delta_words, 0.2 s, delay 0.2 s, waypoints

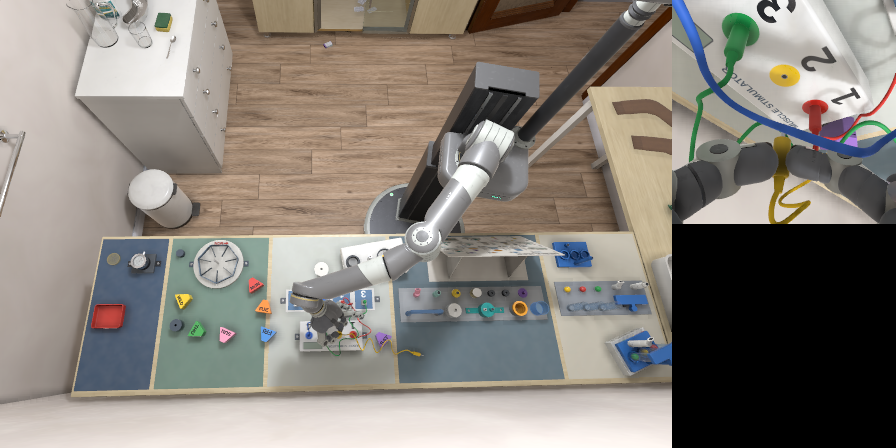R 53 1374 64, 41 84 -36, 61 4 79, 4, tips 0 -16 159, 30 93 177, 0 11 162, -30 93 177. Base. Camera 2279, 3 94 33, 100 -3 0

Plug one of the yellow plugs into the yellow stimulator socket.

R left 2 down 6 tipaway 0 close 4t500510494i500500500m500483490r500499500 B500500500
